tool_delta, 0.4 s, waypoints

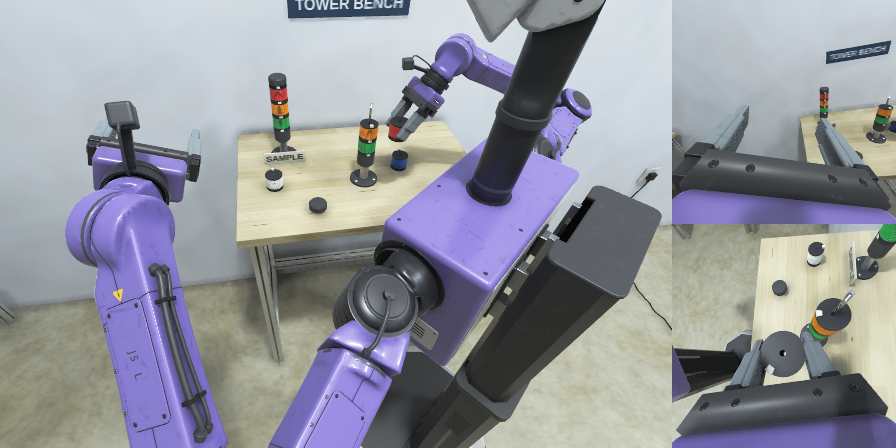R 169 482 807, -55 81 -21, -36 0 93, 51. L -249 282 444, -22 7 97, 92 34 18, 94. Base. Camera 1541, 2 72 69, 100 -3 0

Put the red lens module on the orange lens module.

R541522449461501551483 L500500500 B500500500
